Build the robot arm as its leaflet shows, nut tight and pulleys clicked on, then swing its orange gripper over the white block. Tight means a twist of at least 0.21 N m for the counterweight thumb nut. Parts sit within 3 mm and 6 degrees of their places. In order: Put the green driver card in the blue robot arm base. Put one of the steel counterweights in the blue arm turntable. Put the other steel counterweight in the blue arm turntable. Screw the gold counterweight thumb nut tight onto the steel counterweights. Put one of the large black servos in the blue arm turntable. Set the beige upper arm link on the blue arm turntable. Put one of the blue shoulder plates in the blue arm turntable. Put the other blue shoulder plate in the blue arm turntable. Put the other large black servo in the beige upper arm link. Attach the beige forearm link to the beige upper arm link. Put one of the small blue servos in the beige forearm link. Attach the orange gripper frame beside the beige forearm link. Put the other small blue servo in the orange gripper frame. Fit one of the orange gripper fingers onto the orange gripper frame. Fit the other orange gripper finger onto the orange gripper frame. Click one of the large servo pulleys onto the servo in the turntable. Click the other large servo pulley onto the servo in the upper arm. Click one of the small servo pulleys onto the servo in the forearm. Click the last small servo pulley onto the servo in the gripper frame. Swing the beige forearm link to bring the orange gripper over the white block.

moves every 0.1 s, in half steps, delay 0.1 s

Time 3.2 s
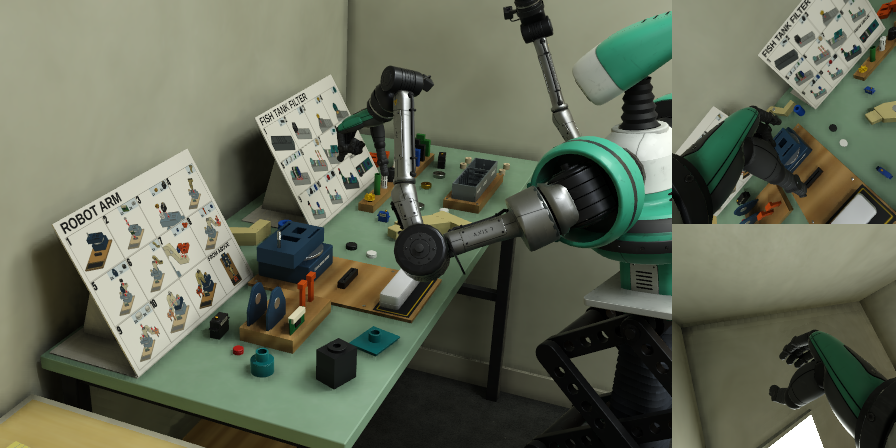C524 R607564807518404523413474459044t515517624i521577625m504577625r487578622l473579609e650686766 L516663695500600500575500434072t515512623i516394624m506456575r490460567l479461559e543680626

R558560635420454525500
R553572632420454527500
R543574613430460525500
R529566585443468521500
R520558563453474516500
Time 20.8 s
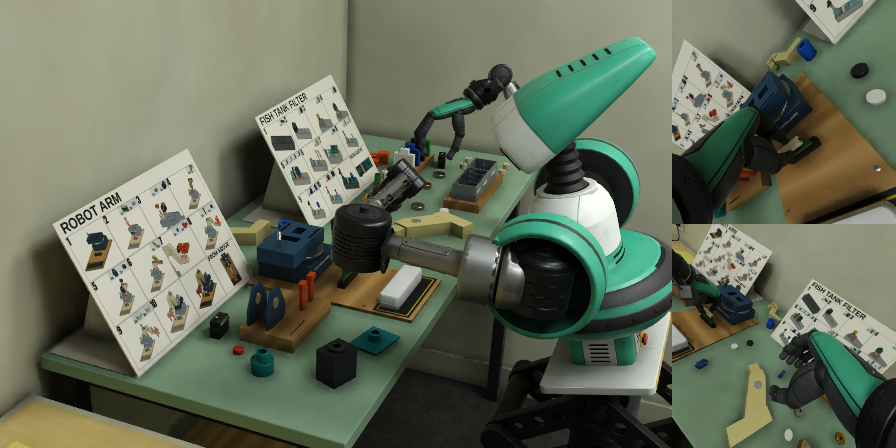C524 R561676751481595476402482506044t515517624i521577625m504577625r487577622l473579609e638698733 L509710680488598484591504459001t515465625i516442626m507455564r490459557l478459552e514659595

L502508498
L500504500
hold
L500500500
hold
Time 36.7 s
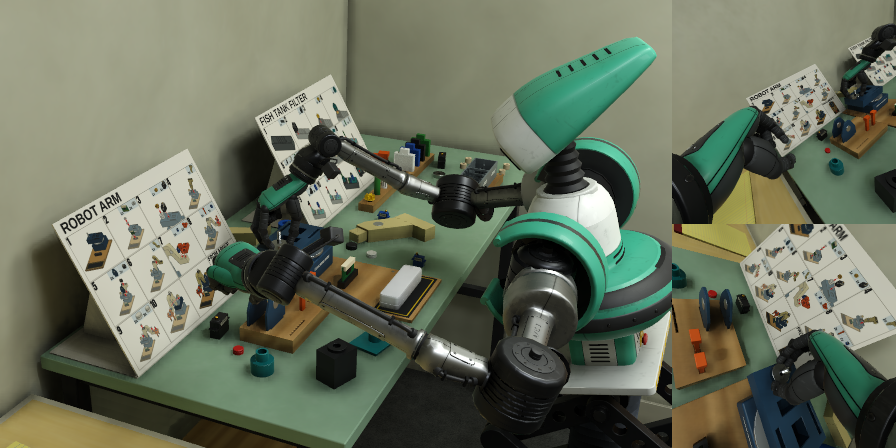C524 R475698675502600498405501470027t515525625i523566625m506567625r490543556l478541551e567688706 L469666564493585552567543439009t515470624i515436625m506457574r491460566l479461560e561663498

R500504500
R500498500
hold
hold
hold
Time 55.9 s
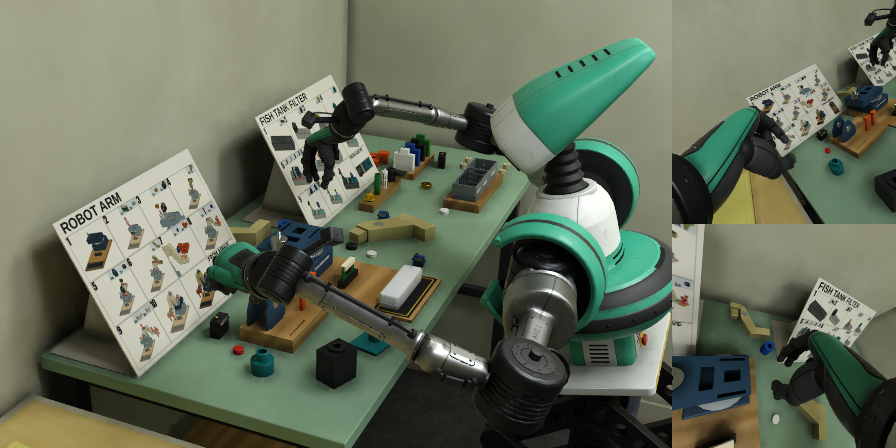C524 R496676710496600501444497583031t515524624i524571626m506571625r490540565l479539559e581654727 L469666564494585552567543439009t515470624i515436625m506457574r491460566l479461560e561663498

R565496600500484498500
R565500602500484498500
R567502600500482498500
R565504600500480500500
R565506600500480500500
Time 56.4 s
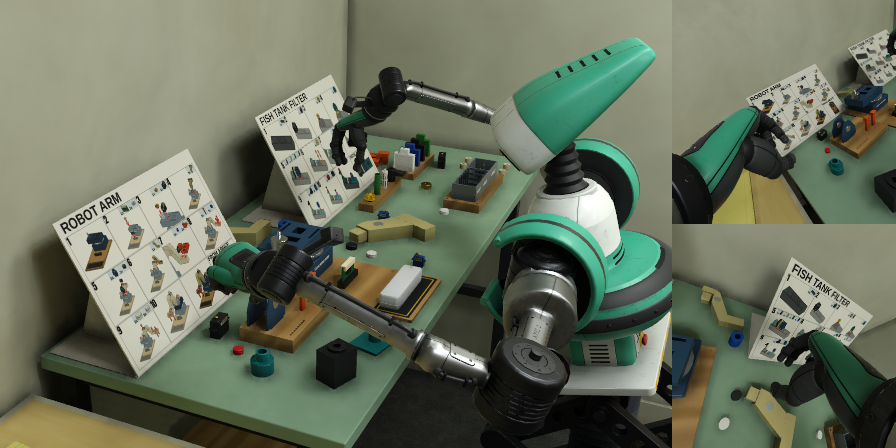C524 R512676735497600501433497574034t515523624i524571625m506571626r490540566l479539559e605657740 L469666564494585552567543439009t515470624i515436625m506457574r491460566l479461560e561663498

R565508600500480498500
R565510600500480498500e586504506
R565514600500480500500
R565516600500480500500
R565520600500480498500
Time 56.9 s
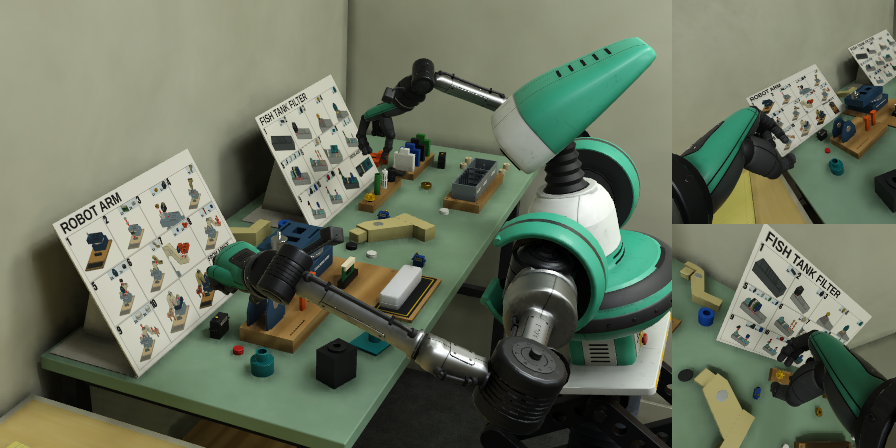C524 R528679761498600501421498561034t515523624i524571625m506571626r490540566l479539559e627660743 L469666564493585552567543439009t515470624i515436625m506457574r491460566l479461560e561663498

R563520599500482500500
R564524597500484500500
R566528596500484500500
R564532595500486500500
R562536595502488500500
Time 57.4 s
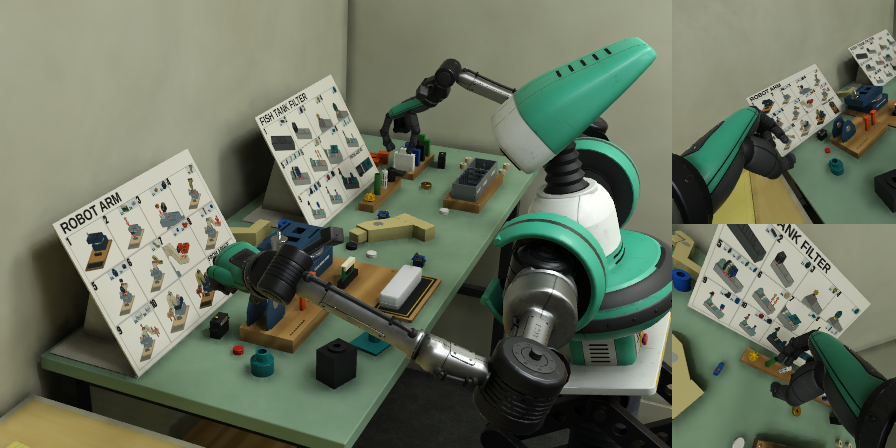C524 R544685786499600500412499548034t515523624i524571625m506571626r490540566l479539559e639662742 L469666564493585552567543439009t515470624i515436625m506457574r491460566l479461560e561663498

R560542593502490500500
R560548591502490498500
R557558586500492498500
R550566577500492500500
R542578564
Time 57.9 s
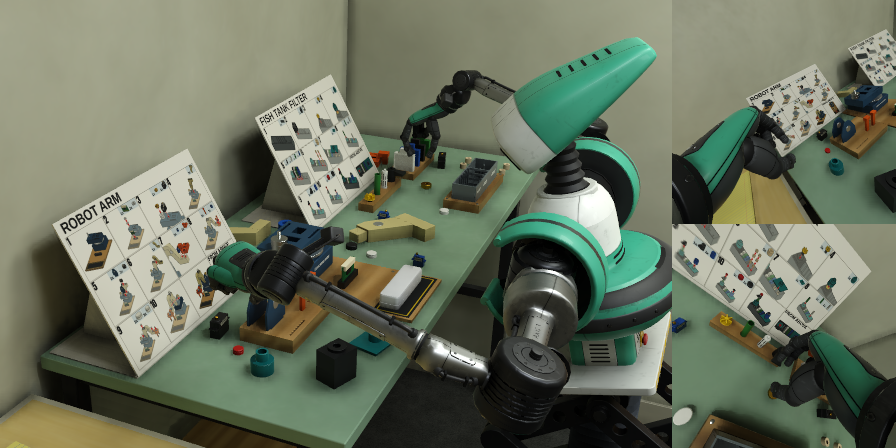C524 R558698808500600500408500540034t515523624i524571625m506571626r490540566l479539559e640663742 L469666564493585552567543439009t515470624i515436625m506457574r491460566l479461560e561663498

R532582549502496500500
R519574527
R509556511502498500500
R504530503
hold
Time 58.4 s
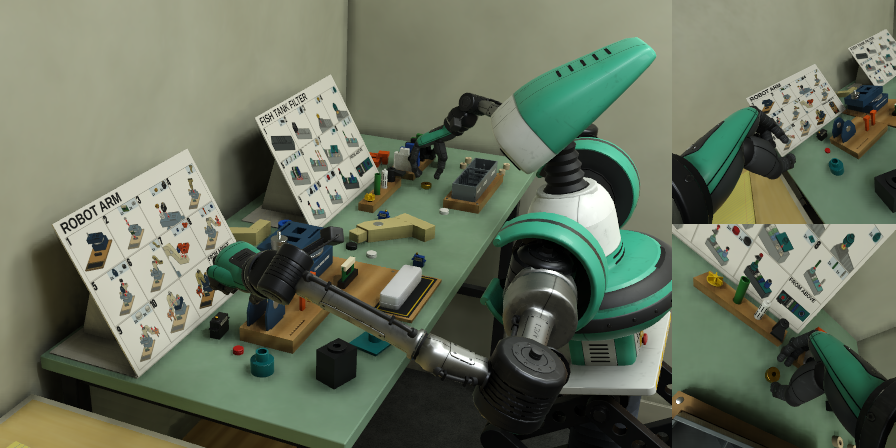C524 R564715817499600501407499537034t515523624i524571625m506571626r490540566l479539559e636667742 L469666564493585552567543439009t515470624i515436625m506457574r491460566l479461560e561663498

hold
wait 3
R498496500
hold
hold
hold
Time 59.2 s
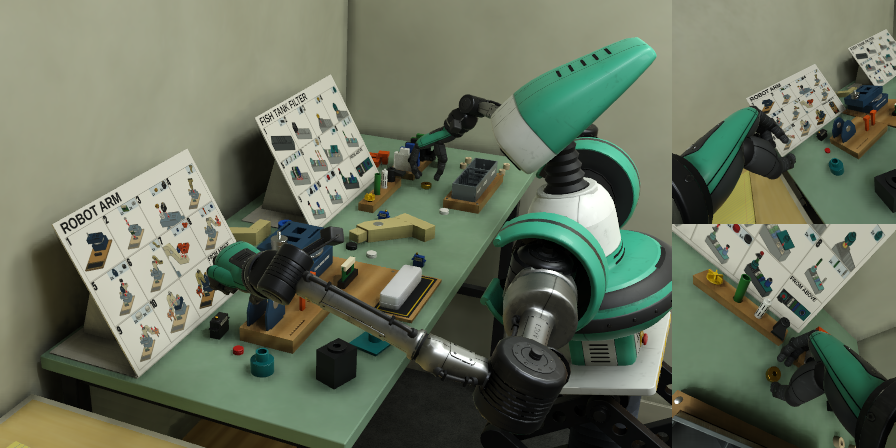C524 R564715817499600501407499537034t515523624i524571625m506571626r490540566l479539559e636667742 L469666564493585552567543439009t515470624i515436625m506457574r491460566l479461560e561663498

R500510500
R498520500
R498526500500498498500
R498524500
R500518500
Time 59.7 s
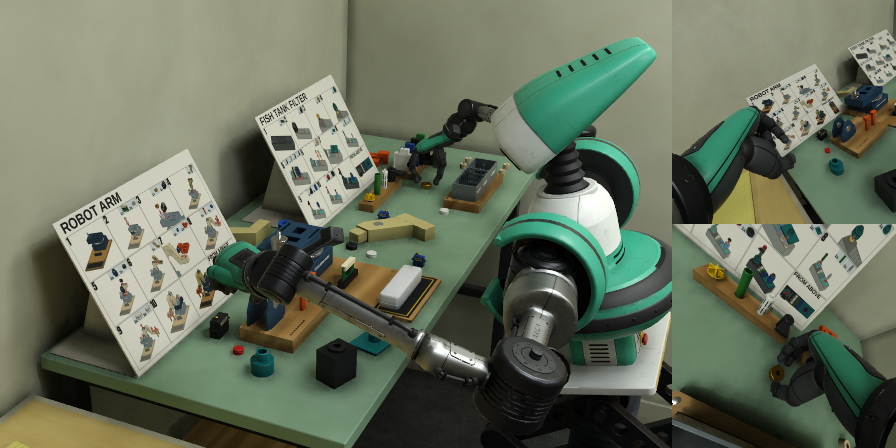C524 R563719817500600501407500537034t515523624i524571625m506571626r490540566l479539559e635668742 L469666564493585552567543439009t515470624i515436625m506457574r491460566l479461560e561663498

R500512498
R500506500
hold
R500500500
Rt500503500i500497500m500497500
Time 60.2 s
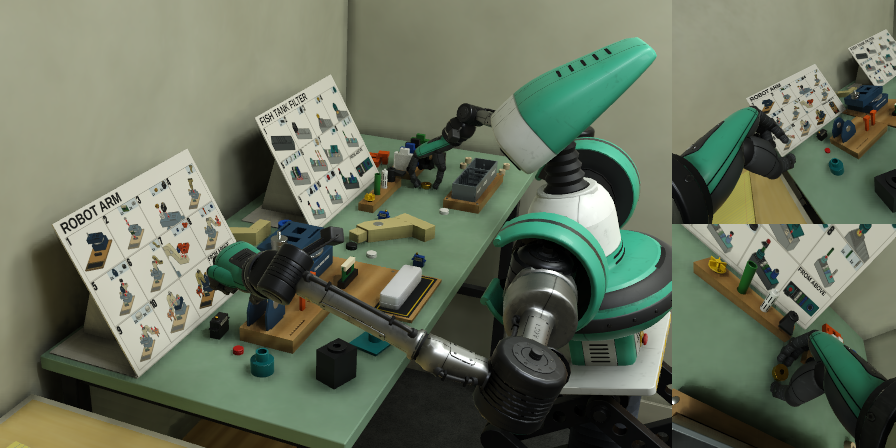C524 R563721817500600501407500537034t515523624i524571625m506571626r490540566l479539559e635669742 L469666564493585552567543439009t515470624i515436625m506457574r491460566l479461560e561663498

Rt500505500i500495500m500495500
Ri500495500m500494500
Rt500504500i500495500m500494500
Rt500504500i500495500m500494500
Rt500499500i500495500m500499500
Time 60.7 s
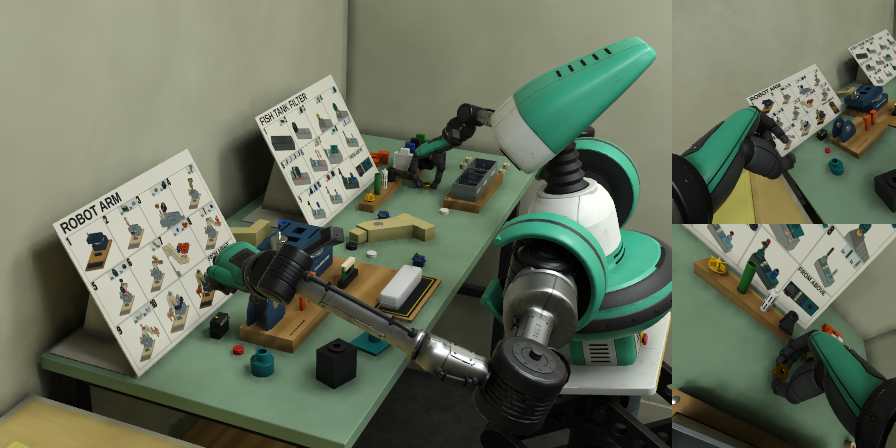C524 R563721817500600501407500537023t515527624i524565626m506565626r490540566l479539559e635669742 L469666564493585552567543439009t515470624i515436625m506457574r491460566l479461560e561663498

Rt500502500i500499500m500498499
Rt500507498i500498499m500497498r500500499l500500499
Rt501512497i499497498m500495498r500500497l500500497
Rt501509498i499497499m500496499
Ri499496499m500495498r500500497
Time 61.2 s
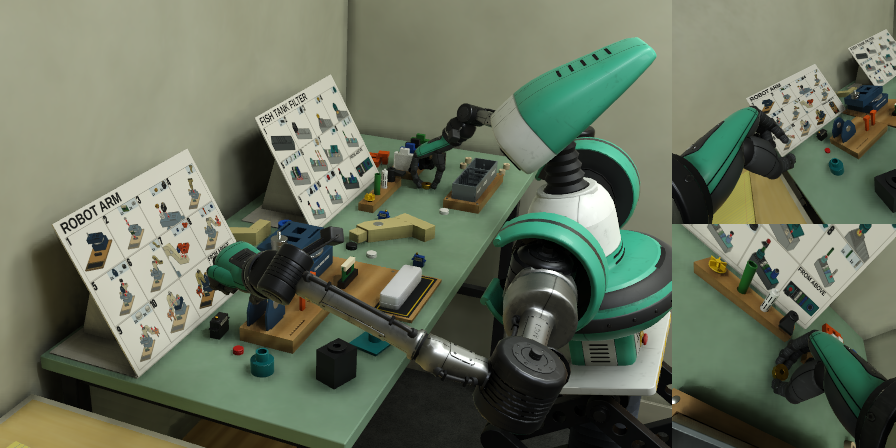C524 R563721817500600501407500537021t515528624i524564625m506564625r490540564l479539557e635669742 L469666564493585552567543439009t515470624i515436625m506457574r491460566l479461560e561663498

Rr500500497l501501498
Rt500508498l501501498
Rr500500497l501501498
Rr500501497l500500498
hold
R500484500r500501498l500500498
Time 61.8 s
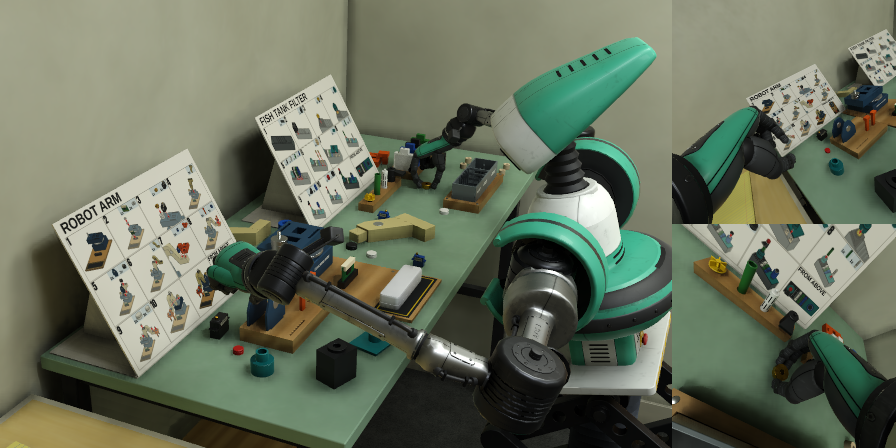C524 R563721817500600501407500537021t515528624i523564625m507564625r490540559l479540554e635669742 L469666564493585552567543439009t515470624i515436625m506457574r491460566l479461560e561663498

R500456498
R495424491
R489402480r499501499l500501499
R479396465
R469400449
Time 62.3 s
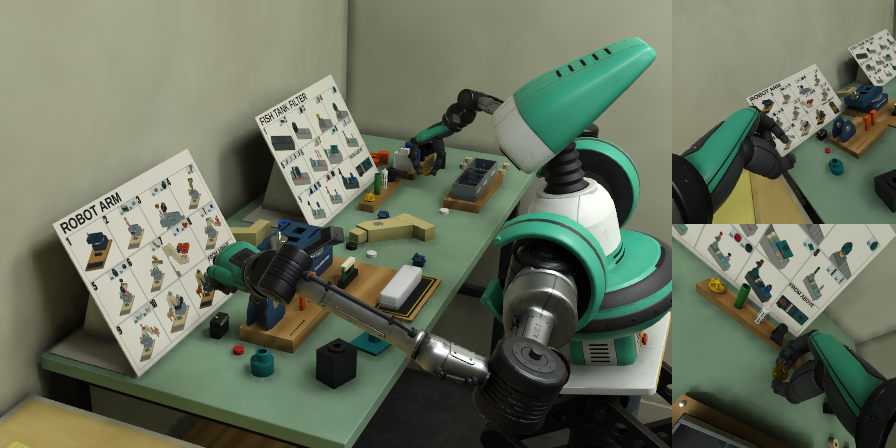C524 R562709815500600501407500537021t515528624i523564625m507564625r490541557l479541552e636666742 L469666564493585552567543439009t515470624i515436625m506457574r491460566l479461560e561663498

R457412434500500500500t501510498i500495499r500501499
R450424423t501512497m499494498
R445436414r500501499
R442446409
R440458405i499495498m500494498
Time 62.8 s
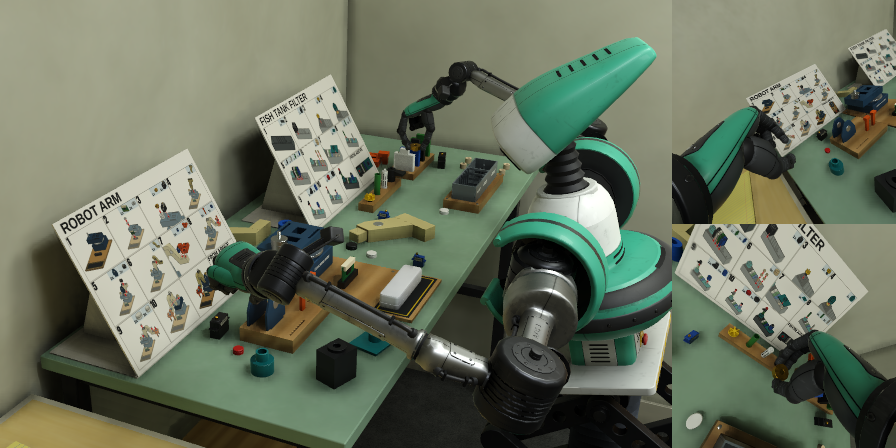C524 R552687799500600502407499537020t515528624i524563626m506564625r490543556l478541551e639663742 L469666564493585552567543439009t515470624i515436625m506457574r491460566l479461560e561663498

R438464403498500500500
R436470403e477490505
R435474400e469494504
R437478401e467498504
R437484399e457500504
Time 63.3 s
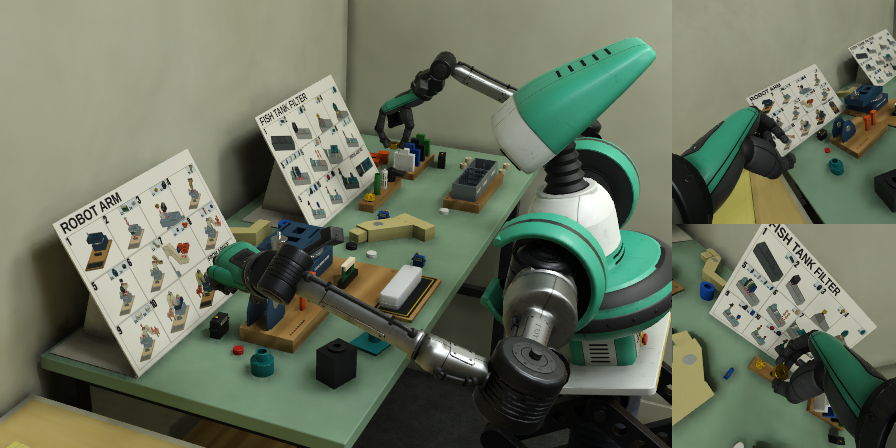C524 R537678774499600501407499537020t515528624i524563625m506564625r490543556l478541551e634661742 L469666564493585552567543439009t515470624i515436625m506457574r491460566l479461560e561663498

R437486401498500500500e449498503
R435490400e441498502
R435492398e437496500
R435496398
R435496398t501510497m500495498
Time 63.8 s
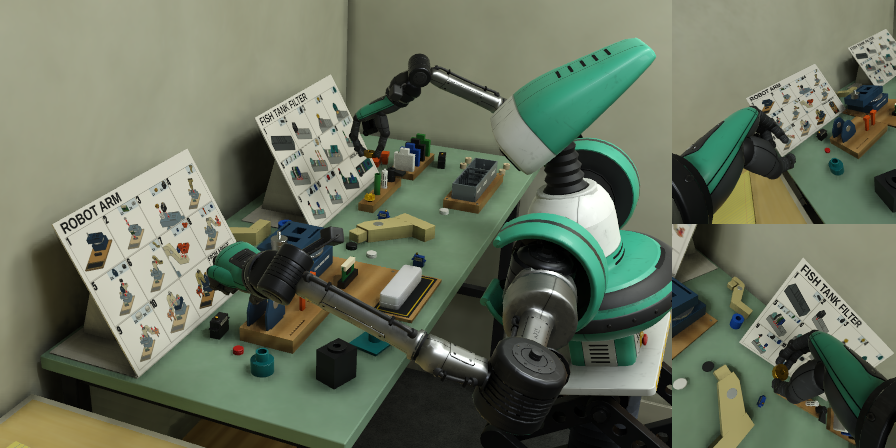C524 R521676749500600500407500537020t515528624i524563625m506564625r490543556l478541551e622661743 L469666564494585552567543439009t515470624i515436625m506457574r491460566l479461560e561663498

R437500399t501511497i499495499m500494498
R435502398t501508498i499496499m500495498
R435504398e420492477
R435504398m500495499e421490473
R437504399e422490467
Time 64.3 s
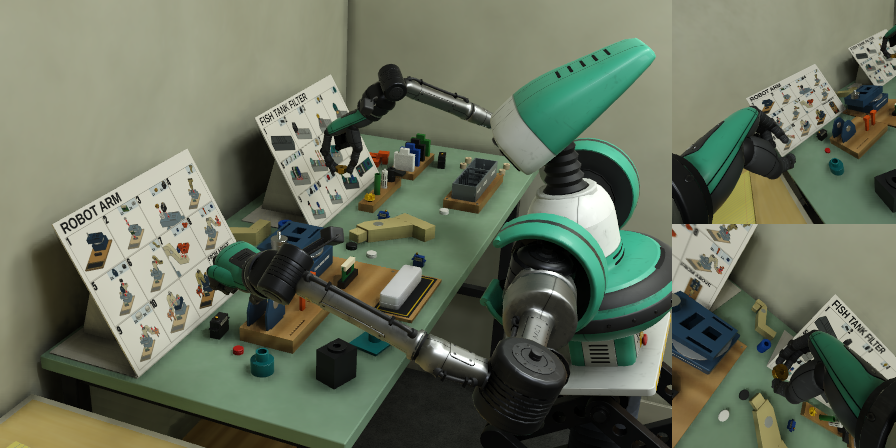C524 R504676723500600500407500537020t516528624i524563625m506564625r490543556l478541551e602660739 L469666564493585552567543439009t515470624i515436625m506457574r491460566l479461560e561663498

R437512401e417496460
R435510400e419494455
R437514401e420496449
R437514399498500502500t500510498m500495498e423494443
R438518403t500511498i499495499m500494498e429496440
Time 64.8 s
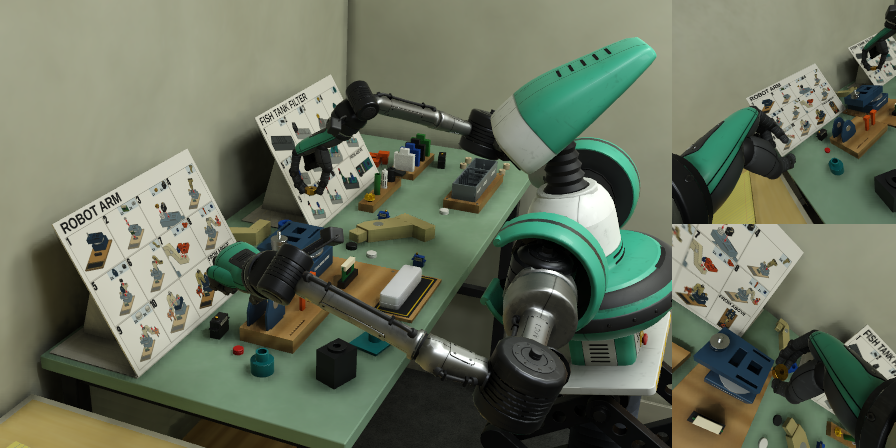C524 R489678698500600500407500537021t516528624i524563625m506564626r490543556l478541551e582658729 L469666564494585552567543439009t515470624i515436625m506457574r491460566l479461560e561663498

R442520407t501512497m500494497e434498437
R452524425e447502444
R469528449i499494498
R483526474
R493516489t500508498i499496499m499495498
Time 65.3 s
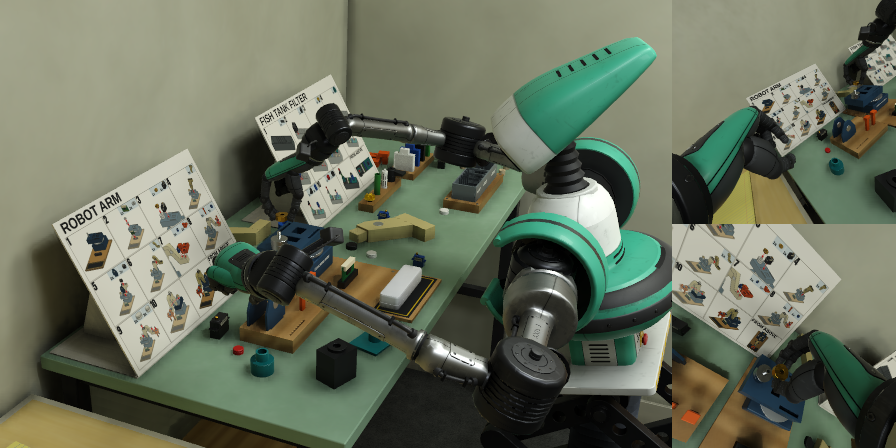C524 R476684677500600499407500537020t516528624i524563625m507564626r490543556l478541551e568658715 L469666564494585552567543439009t515470624i515436625m506457574r491460566l479461560e561663498

hold
hold
hold
R500500500
R500504500
R500506500
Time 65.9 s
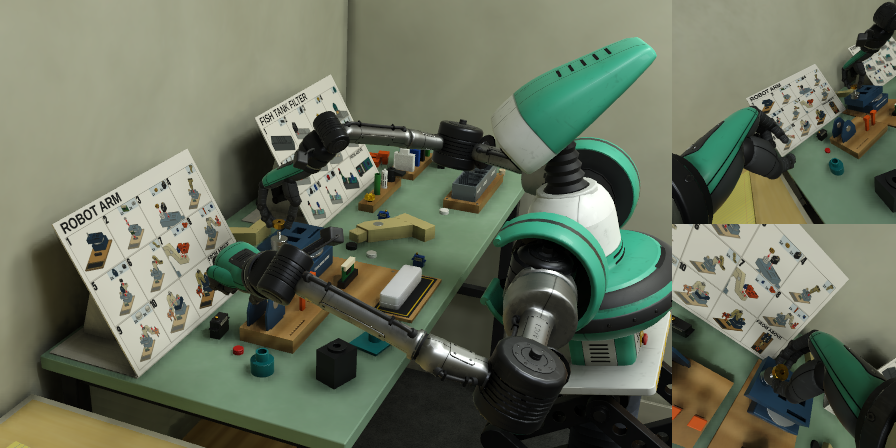C524 R475686675499600499407500537021t515528624i523564626m506564625r490543556l478541551e567659714 L469666564493585552567543439009t515470624i515436625m506457574r491460566l479461560e561663498

R500508502
R500506502
R500506500
R502506500
R502506500
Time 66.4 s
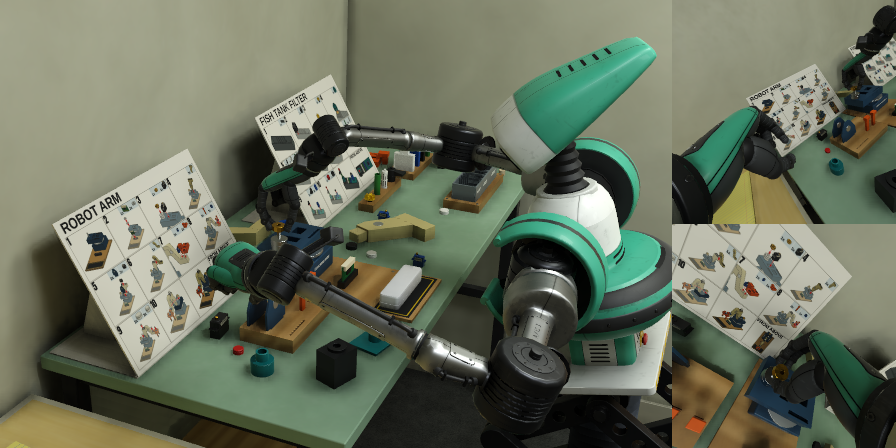C524 R474688676499600499407500537021t515528624i523564626m506564625r490543556l478541551e567660714 L469666564493585552567543439009t515470624i515436625m506457574r491460566l479461560e561663498

R500508500
R500508500
R500510500
R502510500
R500510500
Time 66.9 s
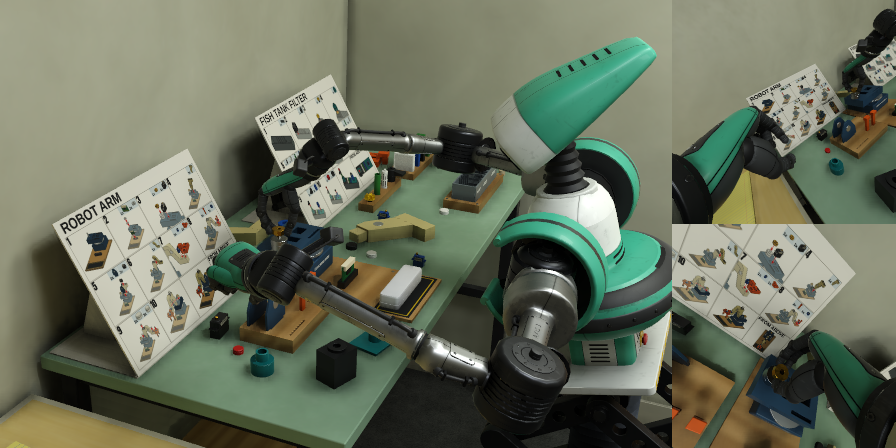C524 R475690675499600499407500537021t516528624i523564626m506564625r490543556l478541551e567662714 L469666564493585552567543439009t515470624i515436625m506457574r491460566l479461560e561663498

R500510500
R500498500t500511498i500495499
Rt500511497m500496499
hold
hold
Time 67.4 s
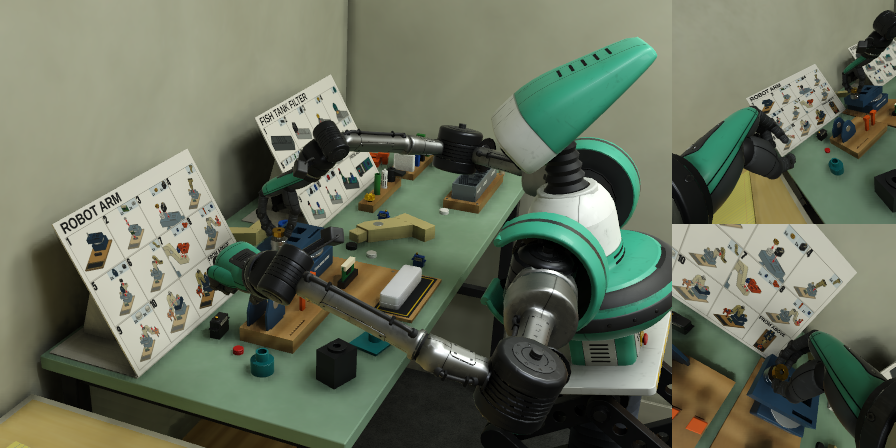C524 R475691675499600499407500537020t515528624i524563626m506564625r490543556l478541551e567662714 L469666564494585552567543439009t515470624i515436625m506457574r491460566l479461560e561663498

hold
hold
R502500500502542498500
R502498500504586499500t501516496i498493498m500493498
R500498498504610499500t501516495i498492497m500492497
R500498498502606498500t501513497i499494498m500493498e452480407
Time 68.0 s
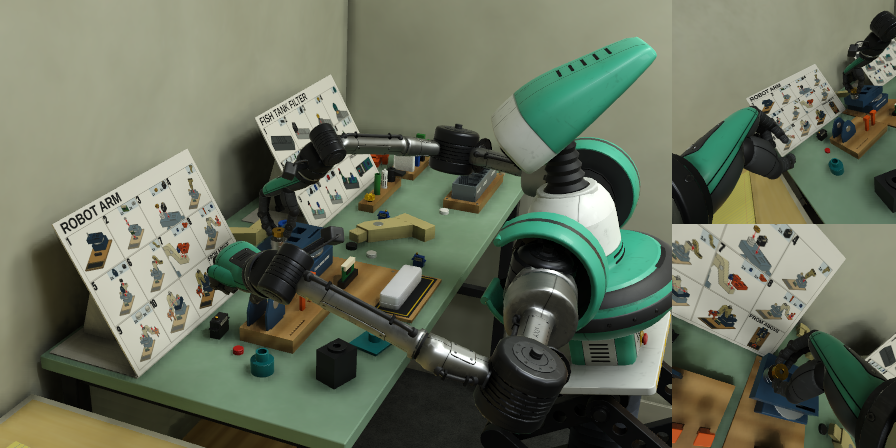C524 R475691675500600499420500560020t515529624i524563626m506564626r490543556l478541551e564661709 L469666564493585552567543439009t515470624i515436625m506457574r491460566l479461560e561663498

R502498500502576500500t500504499i500498499m500498499
Rt501499500i501501500m500501500
R502498500500468500500t501498500i500502501m500501500
R502498500500414498500t501498500i500502501m500502500
R504500503500384500500t500498500i500502500e551514598
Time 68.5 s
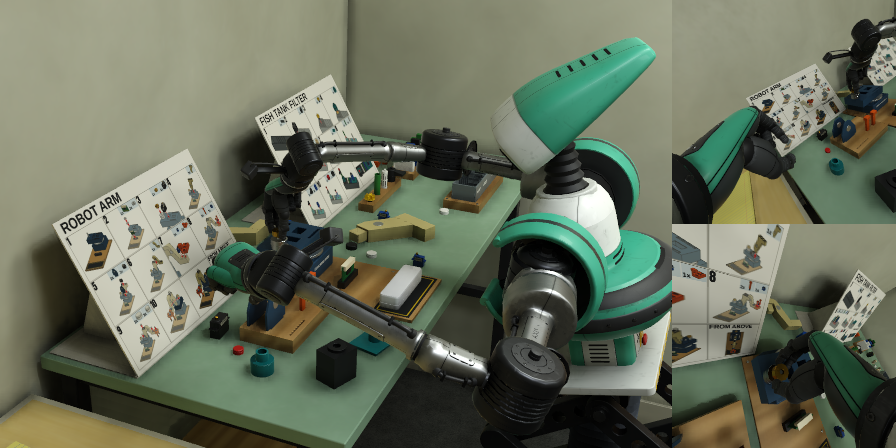C524 R475691675500600500455500589023t515527624i525565626m506566626r490543556l478541551e558658698 L469666564494585552567543439009t515470624i515436625m506457574r491460566l479461560e561663498

R502500500500376500500
R502500500498374500500t500501500
R502498500498374500500t500501500m500501500r500500501
R502498502498378502500i499501500r500498503l500499504e530524534
R500498502498380502500i499501500r500497503
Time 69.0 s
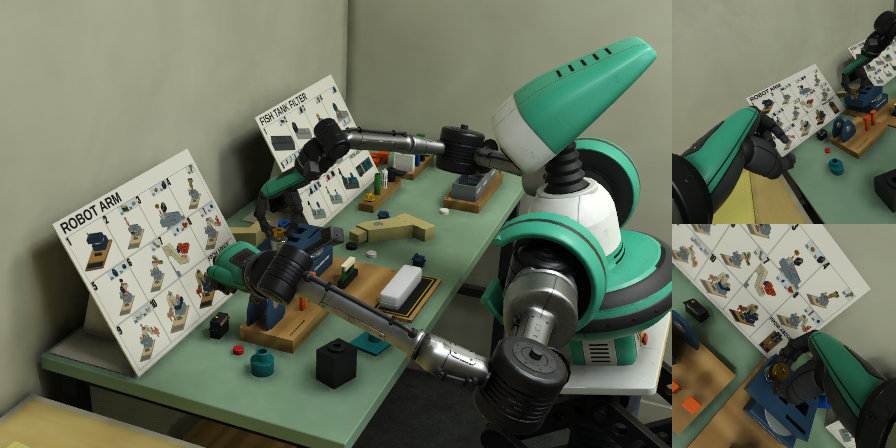C524 R475691676501600502400501507026t515526624i525567626m506567626r490543556l478541551e570664717 L469666564493585552567543439009t515470624i515436625m506457574r491460566l479461560e561663498

R498498502498382502500m500500499r500498503
R498498500498382502500t500501500i500497499m500497499r500499507l501499506
R498498500496394501500t500504500i500493499m500494499r500500507
R500498498496410501500i500499500m500495500
R500498500498420502500t499504500m500501500
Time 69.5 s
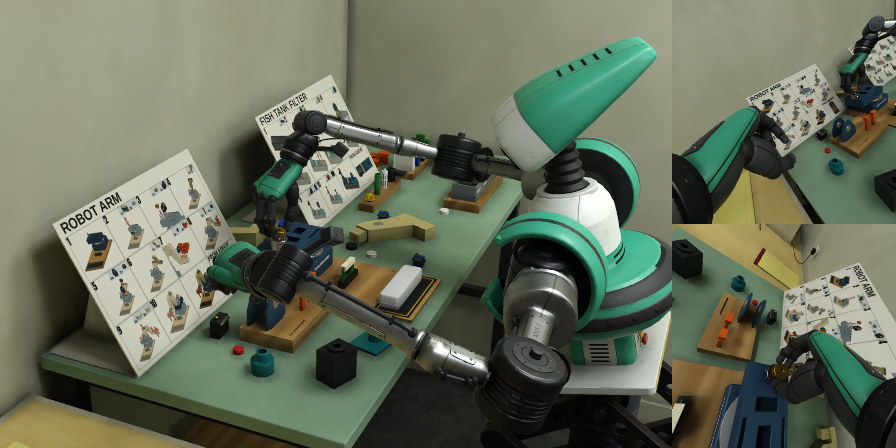C524 R475691676499600502439501421023t516528624i524566625m506566625r490540564l479539559e566666712 L469666564493585552567543439009t515470624i515436625m506457574r491460566l479461560e561663498

R500498500500436502500t500504499i499497499m500498499l500500499
R500500500502458500500t500512497i499492498m500494497r500500497l500500497
R500500500502492500500t501519494i498489497m500489496
R500498502502528500500t501522492i499490497m500489496r500500497l501500497
R502498502500552500500t500520493i499492498m499491497r500500497l501501498e541528582
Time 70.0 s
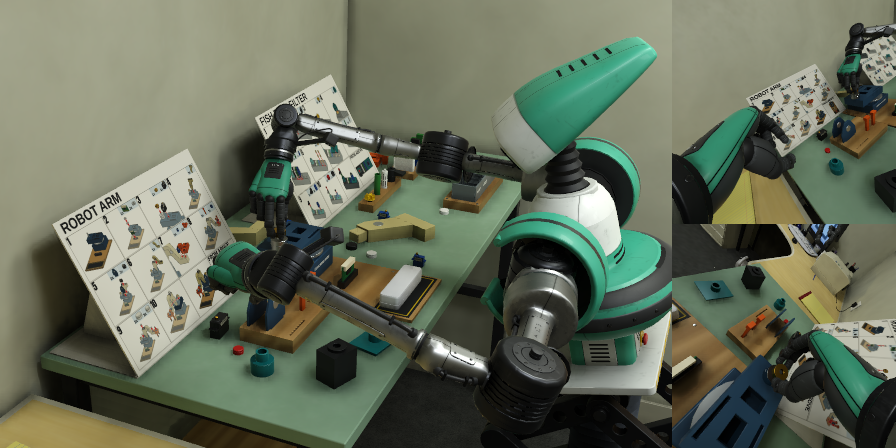C524 R475691676499600501479500402019t516529624i524563625m506564625r490540564l478539558e558660697 L469666564493585552567543439009t515470624i515436625m506457574r491460566l479461560e561663498

R502498502500558500500t500515495i499495498m499493497l501501498
R502500500500570500500t500517494i498493498m499491496r500500497l500500498
R500500500500592500500t501519493i498491497m500489495r500500497l500500498
R500500500500608502500t501518494i499492498m500490496l500500498e548494561
R502498500500612502500t501521493i499491497m500489496r500501497l500501498
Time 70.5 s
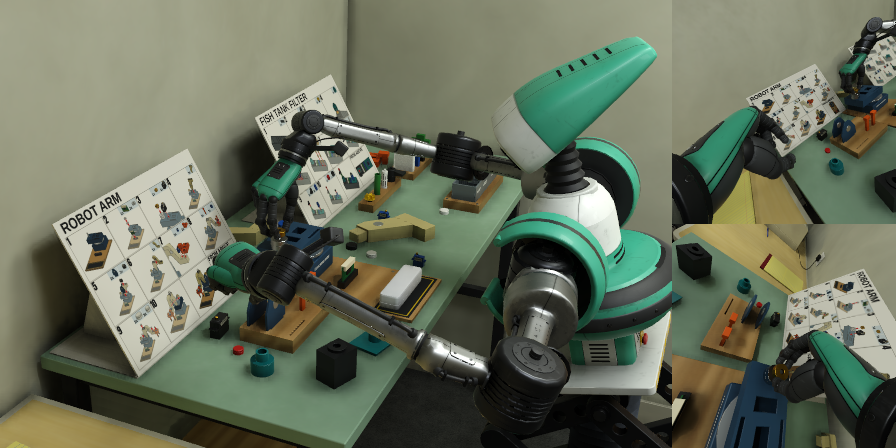C524 R475691676499600502430501428019t516530624i523564625m506565625r490540560l479540554e568666714 L469666564494585552567543439009t515470624i515436625m506457574r491460566l479461560e561663498

R502500500500614500500l500501498
R500500500498618500500t501520493l500501498
R500500498500622500500r500501499
R500500500500624500500e455470443
R500500500500624498500e448464424
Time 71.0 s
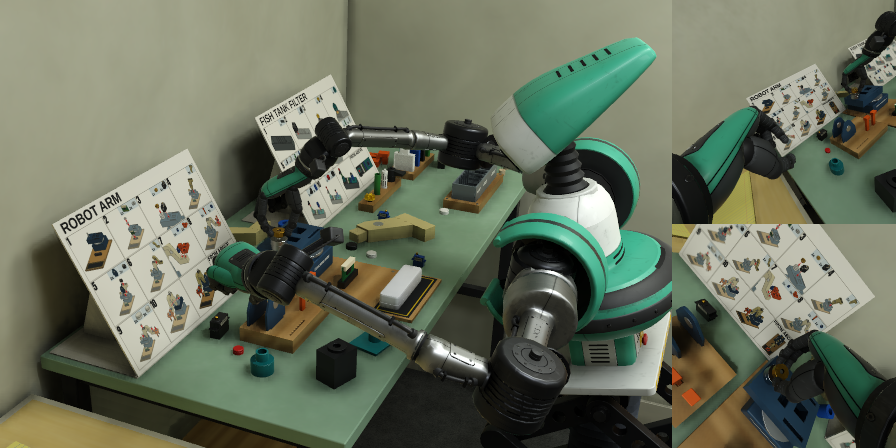C524 R475691675499600501402499519019t516531624i524564625m507565625r490541557l478541551e570660717 L469666564493585552567543439009t515470624i515436625m506457574r491460566l479461560e561663498

R500498500500624498500r500501499
R500498500502614500500t501514495i499494498m499492497e447480400
R500498500502580500500t500504499i500498500m500498499r499500500
R502498500500532500500t500499500i500501500m500501500r500499501
R502498500500464500500t500499500i500502500m500502500
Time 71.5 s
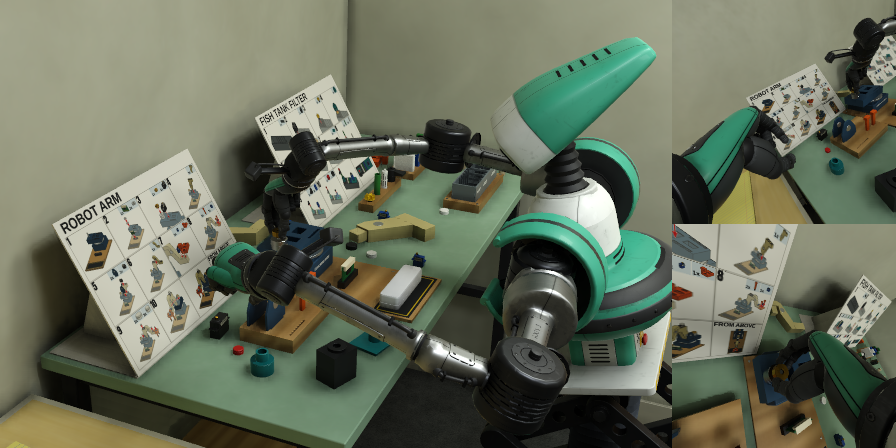C524 R475691675499600500459499591020t515530624i524564625m506565625r490542556l478541551e558654697 L469666564494585552567543439009t515470624i515436625m506457574r491460566l479461560e561663498

R502500500500410500500t500499500i500502500
R504500503500382500500m500501500e555510600
R504500503498376500500
R502498500498374500500
R502500500498376500500e543528554
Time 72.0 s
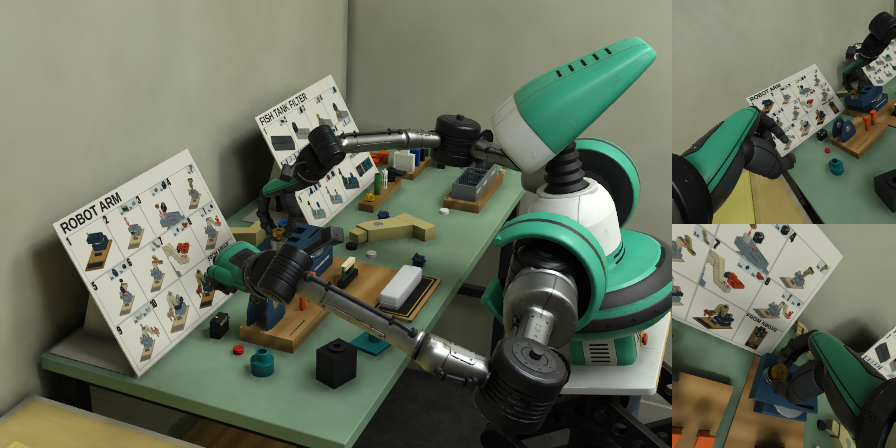C524 R475691676500600501411500546024t515527624i524567625m506567625r490541557l478541551e566656712 L469666564493585552567543439009t515470624i515436625m506457574r491460566l479461560e561663498

R500498500498380502500
R500496502497384504500
R500498500498386502500
R498498500498386502500i499500500r500500504l500498504
R498498500498396502500t500504500r500499509l501498509
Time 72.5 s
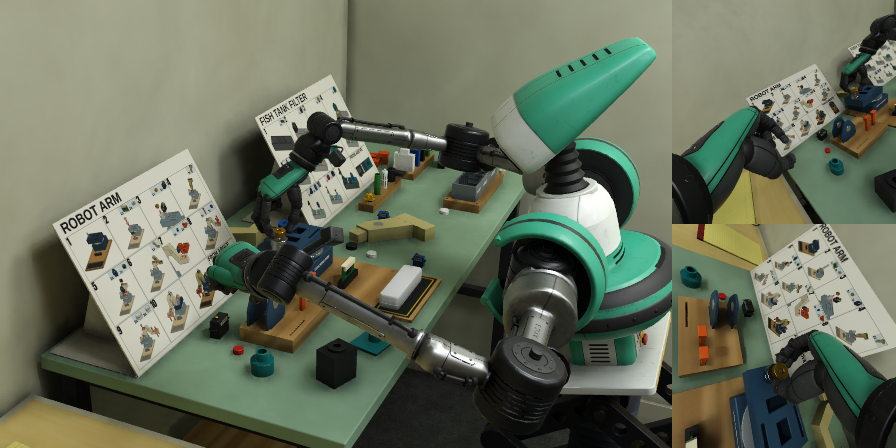C524 R475691676500600502414501449025t515528624i524567625m506568625r490541557l478541551e571663718 L469666564493585552567543439009t515470624i515436625m506457574r491460566l479461560e561663498

R500498500498410502500l501498508
R500498500500420502500
R498498500500434500500t500503499i500497499m500497499l500500501
R498498500500456500500t500511497i499493499m500493498r500501498l500500498
R500500498500488500500t501520493i499490497m499490496r500500497
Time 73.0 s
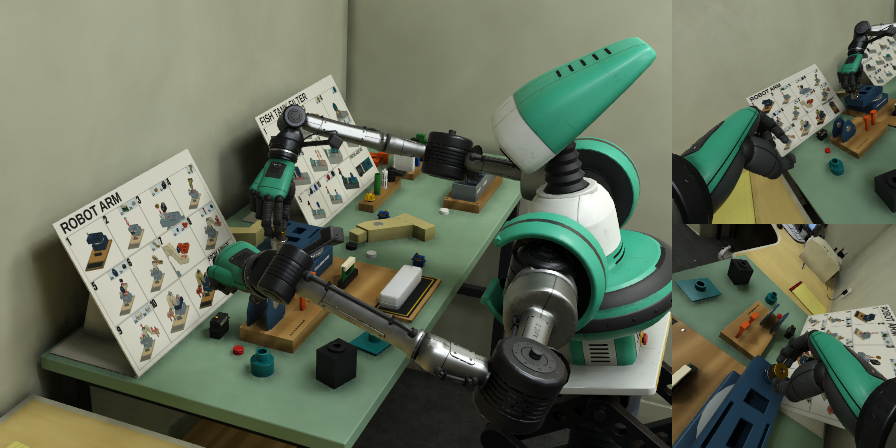C524 R475691676498600501472500404022t516530624i524567625m506567625r490540566l479539560e559661701 L469666564493585552567543439009t515470624i515436625m506457574r491460566l479461560e561663498

R500500500502524500500t501522492l501500497e522512545
R500498500502550500500t501523492i499491497m499491497r500500497l501501497
R502498500500558500500r500500497
R500498500500568502500t500521493l500500498
R500500500500586500500r500500497l500500498
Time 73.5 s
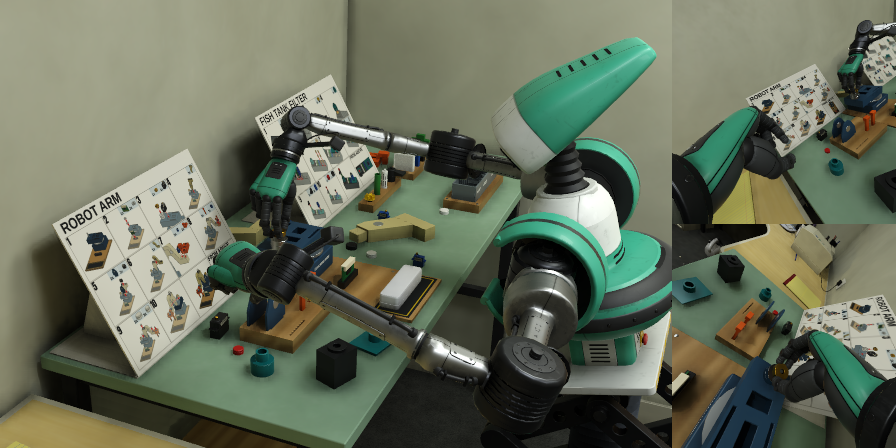C524 R475691676499600501455501411019t516531624i524564625m506565625r491540561l479540556e563663708 L469666565493585552567543439009t515470624i515436625m506457574r491460566l479461560e561663498

R500500498500602500500
R500500498500610500500r500501497l500501498e535476539
R500500498500612502500
R500500500500616500500
R500500500498620500500r499501499l500501498
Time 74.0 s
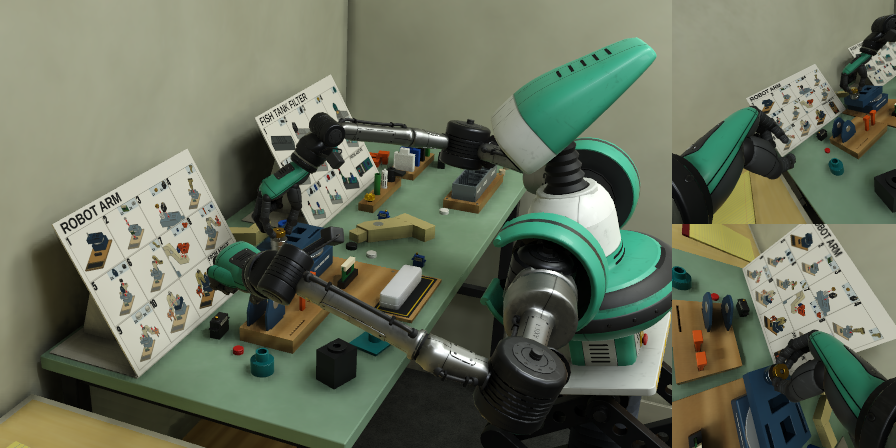C524 R475691675499600502403500474018t515531624i524564625m506565625r491541558l479540553e572660720 L469666564493585552567543439009t515470624i515436625m506457574r491460566l479461560e561663498

R498500500500624500500
R498500500500624500500e447470426
R498500500500624500500r500501499
R500500502500618500500
R502500500502582498500
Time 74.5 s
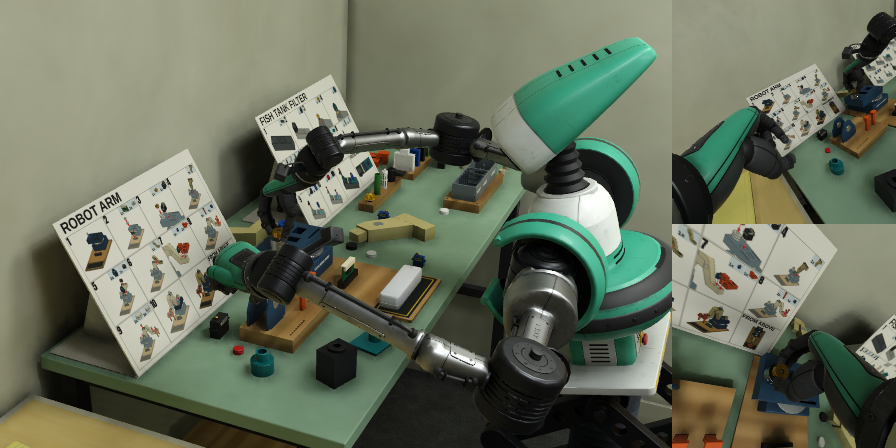C524 R475691675499600500429500570019t515531624i524564625m506565625r490542557l478541551e563654706 L469666564493585552567543439009t515470624i515436625m506457574r491460566l479461560e561663498

R502500500502536498500
hold
hold
hold
R502498500500500500500
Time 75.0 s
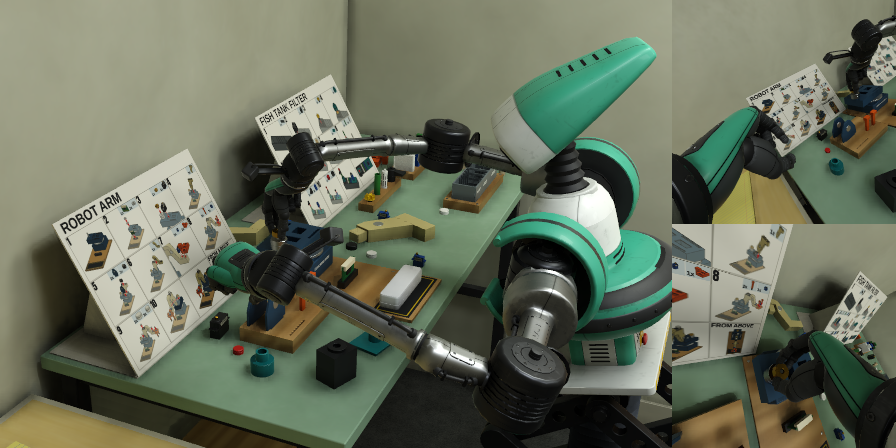C524 R475691675500600501459499591019t516531624i524564625m506565625r490542556l478541551e558654696 L469666564494585552567543439009t515470624i515436625m506457574r491460566l479461560e561663498

hold
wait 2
R502500502498506500500t501514496i499494499m500493498
Rt500503499i500499499m500498499
R500500502498464500500t500499500i500501500m500501500
R500500502500414500500t500499500i500502500m500502500
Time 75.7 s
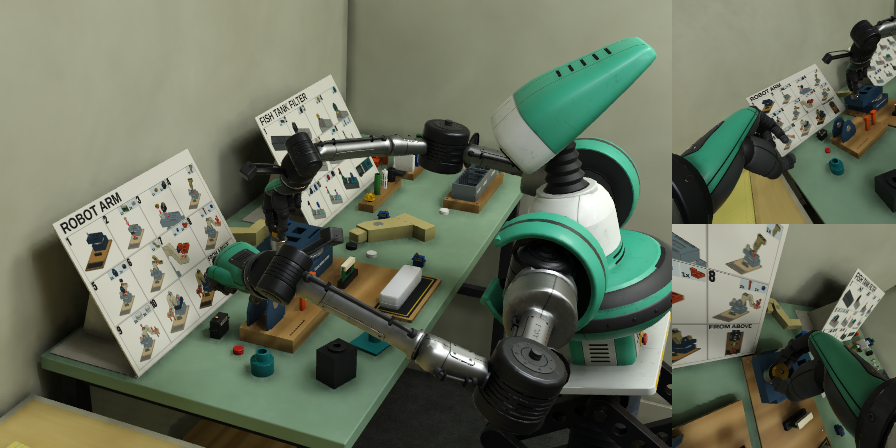C524 R475691675500600500462499593020t516530624i524564625m506565625r490542556l478541551e558654695 L469666564493585552567543439009t515470624i515436625m506457574r491460566l479461560e561663498

R504500503500382500500t500499500e555510602
R504500503500376500500
R502498500498374500500m500499500
R502498500498374500500m500499500e543528556
R502498500498378502500t499501499i500499500
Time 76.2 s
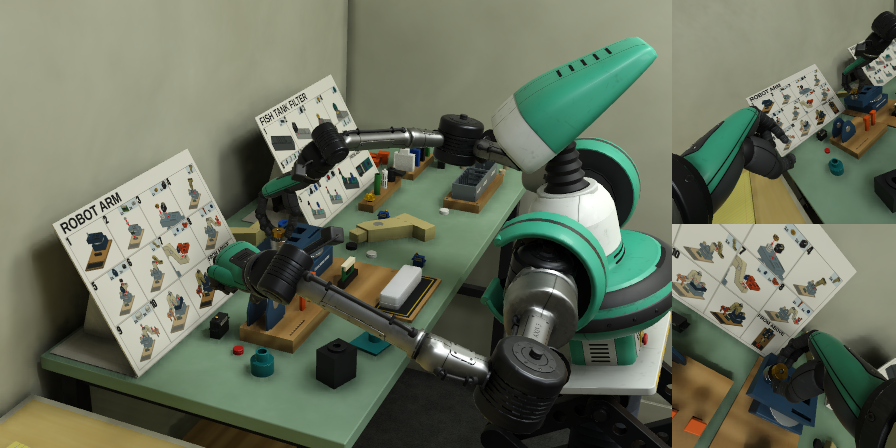C524 R475691675501600502404500529024t516528624i524567625m506567625r490542556l478541551e568657715 L469666565493585552567543439009t515470624i515436625m506457574r491460566l479461560e561663498

R500498502498384502500i500498500
R500498500496386501500
R498496500496386501500t499498501i499500500m501500500r500499502l500499502
R498496500496396501500t500504500i499499500m501498500r500498509l501498508
R500498500498408502500t501512497i499494498m500494498r500499507l501498506
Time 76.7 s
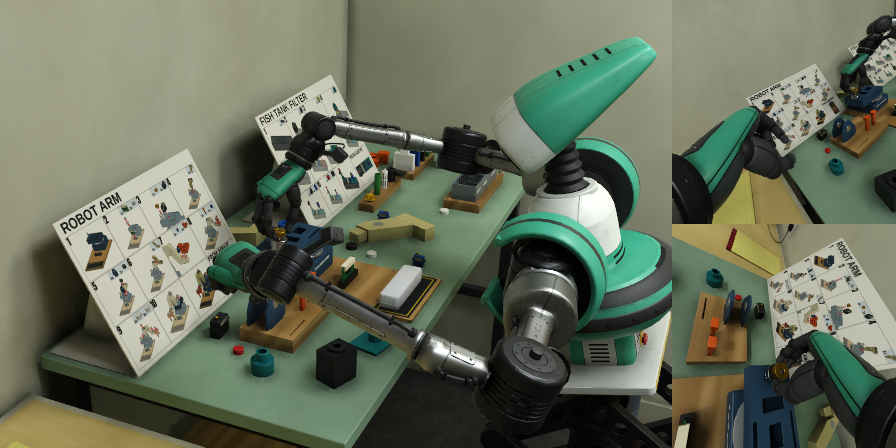C524 R475691676500600502424501435024t515528624i524567625m506567625r490542556l478541551e569664716 L469666564493585552567543439009t515470624i515436625m506457574r491460566l479461560e561663498

R500498500500418502500t502521493i499489497m499490496r500500502l500500502
R500498500500432502500i499489497r500500497l500500498
R500498498500454500500t501519493i499488497m500490496r500500497
R500498498500486500500r500500497l501501498
R500498500502520500500r500501497l501501498e519508537
